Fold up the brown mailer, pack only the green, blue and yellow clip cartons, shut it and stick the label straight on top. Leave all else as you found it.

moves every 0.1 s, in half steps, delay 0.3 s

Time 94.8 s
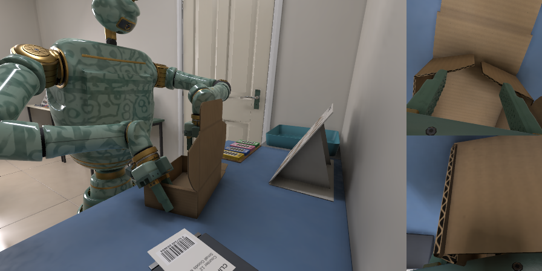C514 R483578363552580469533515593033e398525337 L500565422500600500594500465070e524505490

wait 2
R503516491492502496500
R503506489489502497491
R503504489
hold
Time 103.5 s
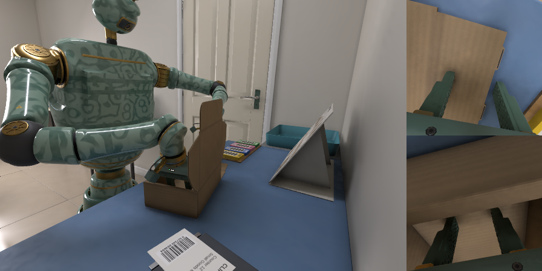C514 R486582385511595529406500534044e412531346 L511582451497600493535508593052e522505524

L495472485
L494464481
L493462477
L492462473
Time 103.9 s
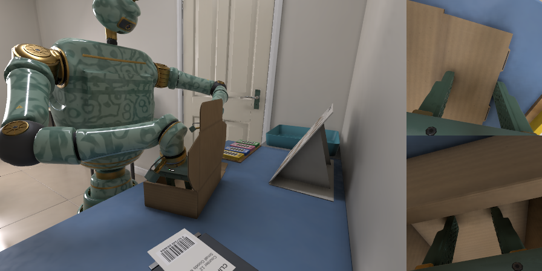C514 R486582385510595529406500535044e412531346 L510580450498600493535507594051e522505522

L488466468
L487470464
L485474459
L484480455
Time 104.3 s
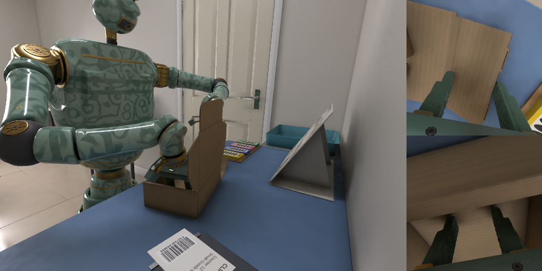C514 R486582385511595528406500535044e412531346 L509573447498600494535507594052e523502521

L483488453
L483496453
L483504451
L485508459
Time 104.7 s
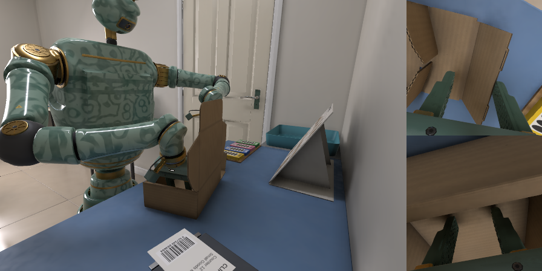C514 R486582385511595529406500535044e412531346 L507566441498600494535506594051e525498514

L501498502
L520490550
L528504577
L529530581
